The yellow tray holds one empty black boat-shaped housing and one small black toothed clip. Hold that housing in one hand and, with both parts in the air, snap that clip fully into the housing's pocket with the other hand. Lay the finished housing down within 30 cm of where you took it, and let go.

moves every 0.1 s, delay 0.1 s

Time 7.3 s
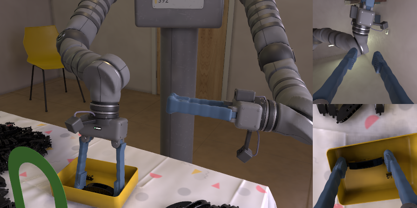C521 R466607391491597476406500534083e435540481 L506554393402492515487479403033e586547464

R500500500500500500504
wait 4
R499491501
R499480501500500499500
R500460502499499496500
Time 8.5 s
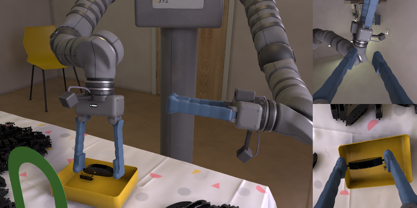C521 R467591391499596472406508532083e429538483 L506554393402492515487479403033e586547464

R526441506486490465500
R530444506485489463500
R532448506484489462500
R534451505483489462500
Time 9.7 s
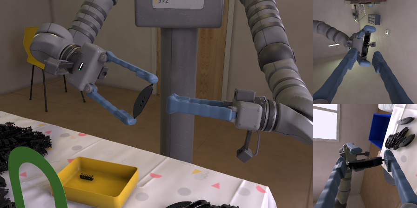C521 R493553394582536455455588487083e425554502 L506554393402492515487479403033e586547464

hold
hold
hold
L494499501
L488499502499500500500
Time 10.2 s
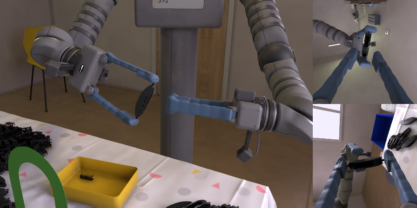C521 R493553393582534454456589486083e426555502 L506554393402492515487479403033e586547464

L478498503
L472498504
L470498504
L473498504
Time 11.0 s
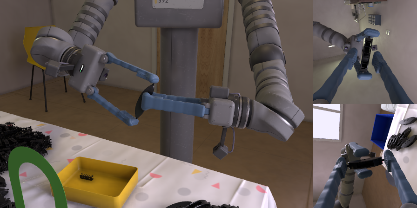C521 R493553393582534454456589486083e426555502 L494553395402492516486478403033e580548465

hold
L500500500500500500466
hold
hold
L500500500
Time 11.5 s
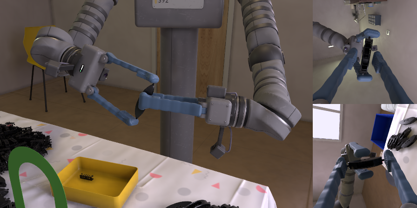C521 R493553393582534454456589486083e426555502 L493553395402492515487478403033e579548465

hold
hold
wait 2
R500500499500500500510
hold
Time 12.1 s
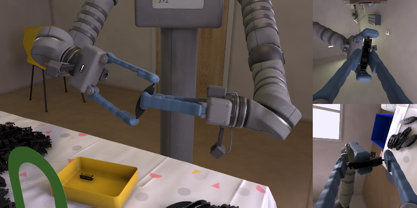C521 R493553394582534455456589487083e426555502 L493553395401492515487478403014e579548465

hold
hold
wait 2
R495497501
R487493503
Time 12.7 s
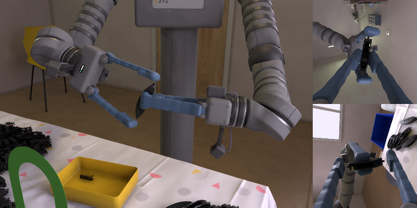C521 R493553393582534455456589487093e426555502 L493553395402492515487478403014e579548465

R471489507501501502500
R453486512503501506500
R444493516508501513500 L501500500498499501500
R444509518514502523500 L502500500494498502500
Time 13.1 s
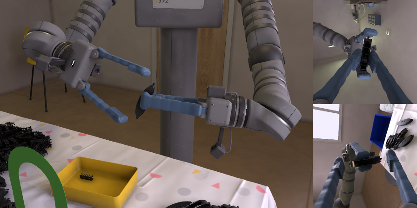C521 R486551395581536454454588488093e420553504 L493553395402492515487478403014e579548465

R452528518520503531500 L505499501487495506500
R458543517523504536500 L509498502478492510500
R464552517524505538460 L512496504470488513500
R469558516524505538460e499471472 L514495507464486515500
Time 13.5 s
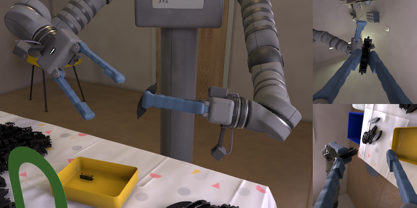C521 R470556401566564461431573504093e406541503 L494552395401489513492467406014e579551468

R473562515524505538460 L516494509461485517500
R476565514524505537500 L517494511460485517500
R479563512522504535467 L517493512460485518500
R484559510519504531500 L518493513460484517500
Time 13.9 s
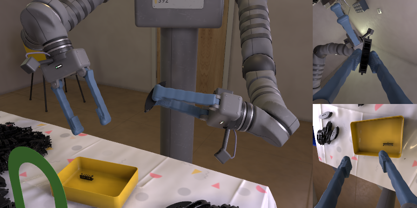C521 R461576406532593480410536523053e408533494 L499551398403475505514433427014e578558476

R489549507515503524500 L518492514459484517500
R493537505509502517500 L519492515459485517500
R496524503505501510500 L518492515462486516500
L517493514467488514500
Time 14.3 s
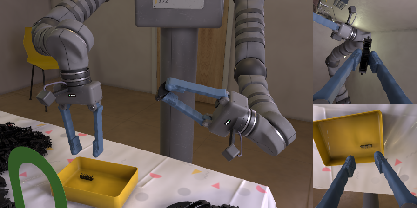C521 R457593409504600498405505531042e417532485 L504548402409459504538414467014e573562482

L514494512474490512500
L511495510481493508500
L506497507488496505500
L503498504493498503500
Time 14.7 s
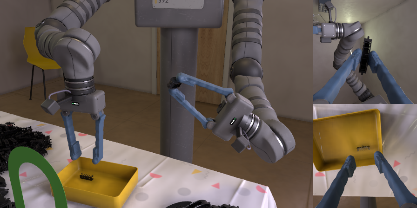C521 R457596409500600500405500531042e419532484 L509546406415448508552415500014e571562483

hold
hold
hold
hold
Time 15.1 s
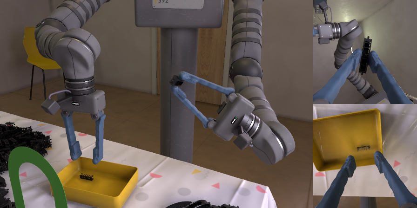C521 R457596409500600500405500531042e419532484 L510546407416446510554416506014e570562482

R500509499500502500500
R500517498500504499500
R500526498
R500529499500503500500
R500525500
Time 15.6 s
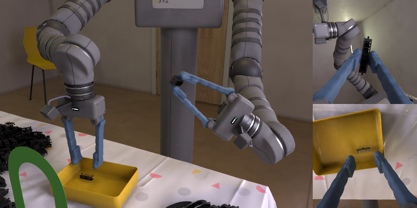C521 R457600409500600500406500534042e420534484 L510546407416446510554416506014e570562482

R500519500
R500511500
hold
hold
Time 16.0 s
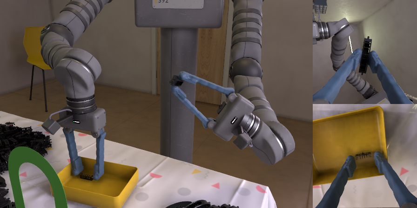C521 R457607409500600500406500535042e423536485 L510546407416446510554416506014e570562482

R500500500500500500485
hold
hold
hold
hold
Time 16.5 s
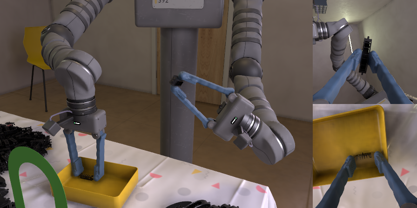C521 R457607409500600500406500535041e423536485 L510546407416446510554416506014e570562482

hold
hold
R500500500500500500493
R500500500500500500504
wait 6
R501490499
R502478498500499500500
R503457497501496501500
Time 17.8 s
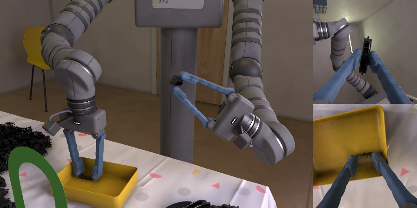C521 R457607409500600500406500535032e423536485 L510546407416446510554416506014e570562482

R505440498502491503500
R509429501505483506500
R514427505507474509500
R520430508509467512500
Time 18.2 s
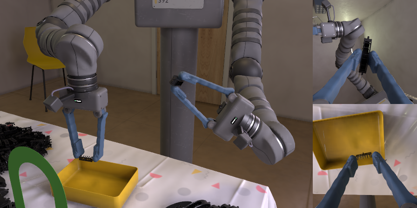C521 R458591408498600501404497527034e421529481 L510546407416446510554416506014e570562482

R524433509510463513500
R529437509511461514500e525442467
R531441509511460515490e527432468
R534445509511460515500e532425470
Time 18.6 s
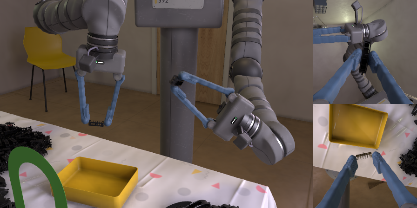C521 R465569410483598507402484489034e425515472 L510546407416446510554416506014e570562482

R536449509511460515500e537426475
R538453508512460515500e544432480
R541457507512460515500e551437485
R545462504511460514504e557446489
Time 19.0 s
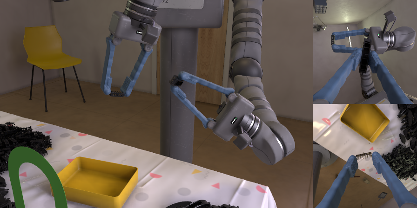C521 R477552413464593506420473446032e436492463 L510546407416446510554416506014e570562482

R548467501510462514500e560455494
R549477497508468511500e560472497
R547487494506476508500e557485499
R538497492504485505500e546495501
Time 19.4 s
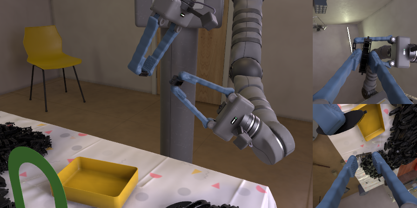C521 R491541413449586498454471416032e455477460 L510546407416446510554416506014e570562482

R527502492e533499501
R516503495
hold
R503501499
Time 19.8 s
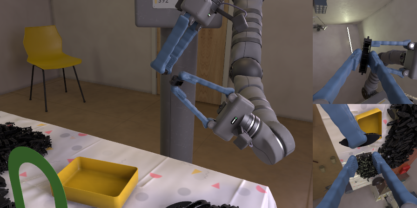C521 R501541411446584495466473410032e467476460 L510546407416446510554416506014e570562482

hold
hold
R503502498
R505504497
R507505496
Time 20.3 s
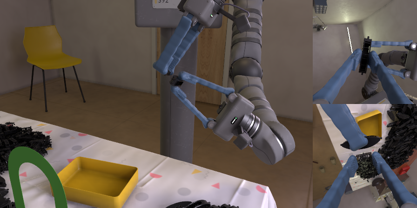C521 R502541411446584494467472410032e468476460 L510546407416446510554416506014e571562482

R508505496
R508504496
R507504496
R505503497
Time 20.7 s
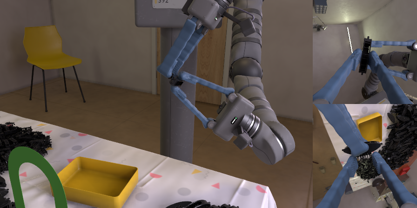C521 R505543409446584495466473410032e472478460 L510546407416446510554416506014e570562482

hold
hold
L498499501
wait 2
R501501500499500500510
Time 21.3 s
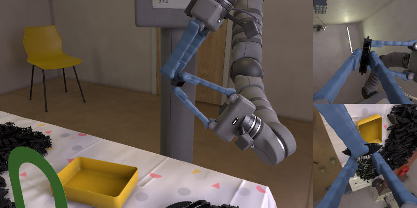C521 R506543409446584494467473410032e473479460 L511546407416446510554416506014e571562482

hold
hold
hold
hold
hold
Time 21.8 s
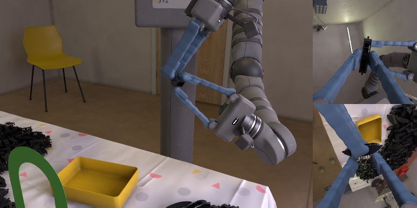C521 R506543409445584494468472410032e473479460 L511546407416446510554416506014e571562482

hold
hold
R496500502
R488499505
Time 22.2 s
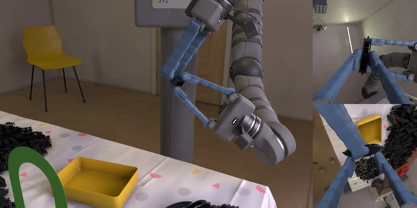C521 R506543409446584494467472410043e473479460 L510546407416446510554416506014e571562482

R484498506
R487498505
hold
hold
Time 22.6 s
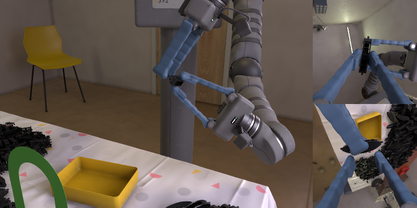C521 R502543410446584493467472410043e468478460 L510546407416446510554416506014e571562482

R499500500
hold
R500500500501500500460
R500500500501500500460
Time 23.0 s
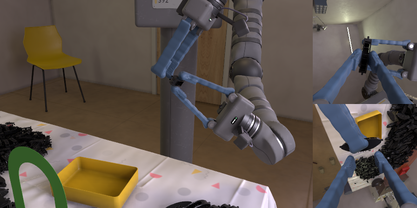C521 R502543410446584494467472410043e467477460 L510546407416446510554416506014e571562482

R500500500500500500460
R500500500500500500460
hold
hold
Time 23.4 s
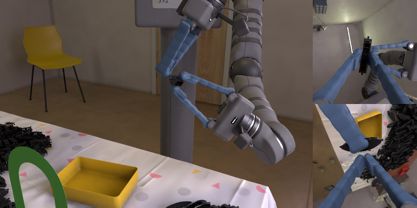C521 R502543410446584494467472410000e468477460 L510546407416446510554416506014e571562482

R502501499
R505503497
R508505495
R510506495
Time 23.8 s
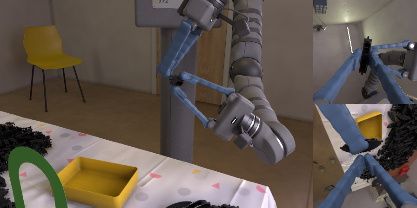C521 R502543410446584494467473410000e468478460 L510546407416446510554416506014e571562482

R511507495
R511507495
R512507495
R512507495
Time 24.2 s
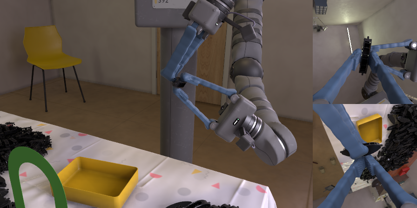C521 R505545408445584495467473410000e472480460 L511547407416446509554416506014e571562482

R510506496
hold
hold
hold
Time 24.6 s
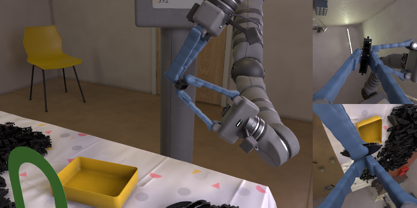C521 R506546407445583495468473409000e475482460 L513547406416446508554416505014e572562482

hold
R494496505
R480489512499501498500 L491495505
R460482521498500496500 L496498502499501499500
R442479527498499495500 L504504497498500496500
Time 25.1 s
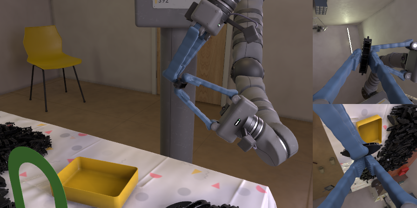C521 R505545409446584494468472410000e472480460 L511546407416446509554416506014e571562482

R431481530497498493500 L502511494493500487500
R425486531496497491540 L493515494487501477500
R422492531496496490540 L482519494482501469500e509489484
R421495530495496490540 L473522494480501464500e503490486
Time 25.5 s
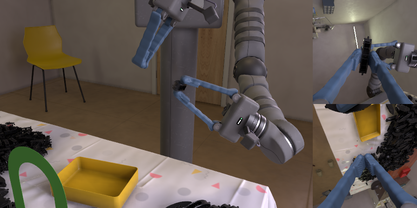C521 R486539417452587489468471410000e443473462 L511549406411456513545411511014e574560479

R420498530496497490540 L466525494479500462500
R420499529496497490540 L462526493478500461500
R420500529496497490536 L461529493478500461500
R420500529495497491500 L459529493478500461500
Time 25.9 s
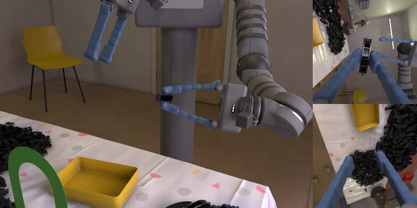C521 R461538426463591482468469410060e411477475 L501556404402497519509405532014e574557475

R421501529495497492500 L459531493478500462500
R421502528496497492500 L459532492478500462500e474489492
R421502527496497492500 L459534492478500462500
R423502526496497493500 L461533492479500463500
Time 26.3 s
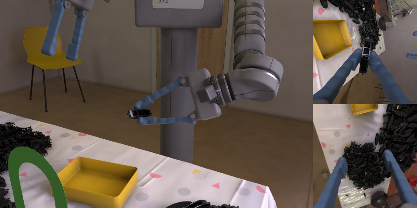C521 R436538435473593476469468411080e386485499 L488566402410541515472420553014e569554472

R440501521497497495500 L470527494483500471500
R459500514498498497500 L480519495487499479500
R475500508 L487515496491499486500
R482500506499500499500 L490511497493500489500
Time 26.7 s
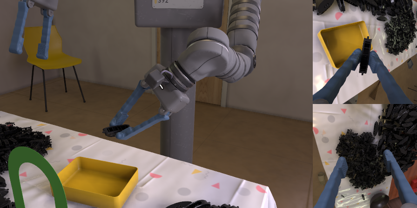C521 R416539443481594472469467411080e374490523 L477575400430571504449446567014e560550470

R485501505499500499500e496506517 L490510498494500490500
R486501505e497513515 L491510498495500491500
R487501504499499499500e499526511 L491510498495500491500
R485501505e502538510 L489512499494500490500
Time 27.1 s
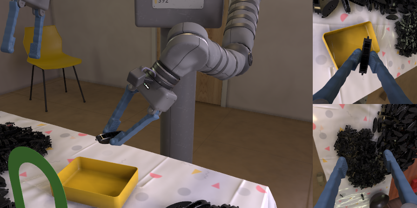C521 R411539444482594471469466411080e372491529 L474578399439579498443457570014e557548469

R483501506e505548509 L482522497490500482500
R482501507500500499500e508551508 L477534496486500475500
R484501505e507539507 L476545495484500472500
L481550496484500474500
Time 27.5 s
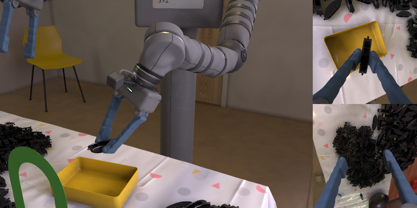C521 R406539446483594470470466411080e373504532 L469585398452587491438474573014e551545468

L489550497488500482500
L495545498493500490500
L499535499
L500525500
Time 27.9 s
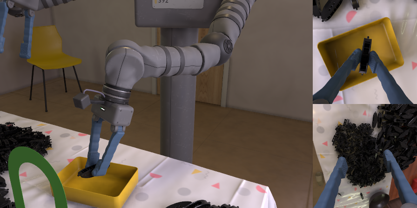C521 R404539447484594470469466411080e374509533 L464600397473594478434499575014e542540469

L500515500
hold
hold
hold
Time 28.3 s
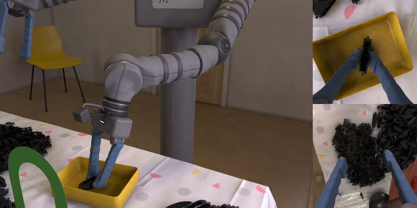C521 R404539447484594470469466411080e374509533 L464606397474594477434500575014e541540470

hold
L500500500500500500513
hold
hold
hold
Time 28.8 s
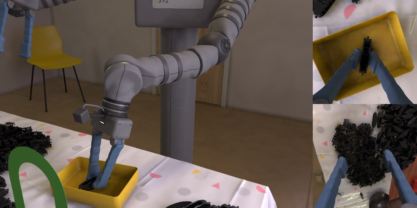C521 R404539447484594470469466411080e374509533 L464607397474594477434500575021e541540470

hold
hold
L500498500
L500491500
L501481500
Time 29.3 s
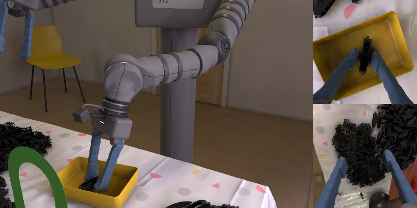C521 R404539447484594470469466411080e374509533 L464606397474594477434500575027e541540470

L502464502
L505448505500500500532
L511440512
L517441518e514511502
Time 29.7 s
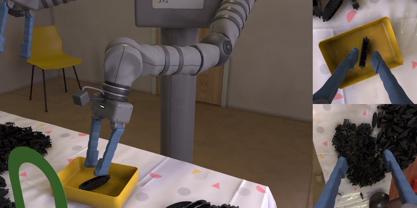C521 R404539447484594470469466411080e374509533 L465595398474594477434500575027e542541470

L518453519e517509499
L515467517e515507498
L510482511
hold
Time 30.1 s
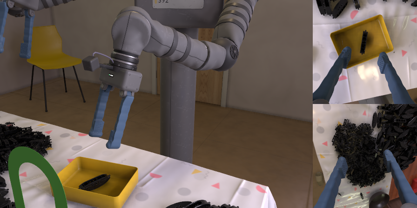C521 R404539447484594470469466411080e374509533 L470580404474594477434500575059e547545470

hold
hold
hold
hold
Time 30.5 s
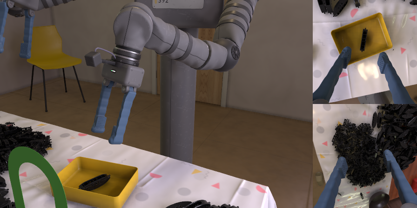C521 R404539447484594470469466411080e374509533 L471579405474594477434500575059e548545470

hold
hold
hold
hold
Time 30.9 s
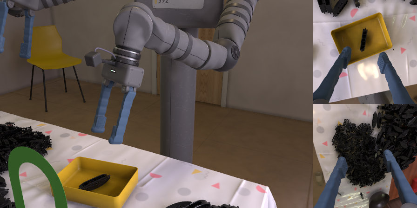C521 R404539447484594470469466411080e374509533 L471579405474594477434500575059e548545470

hold
hold
hold
hold
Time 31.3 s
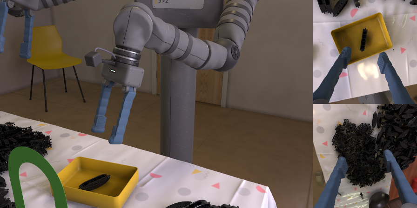C521 R404539447484594470469466411080e374509533 L471579405474594477434500575059e548545470

done
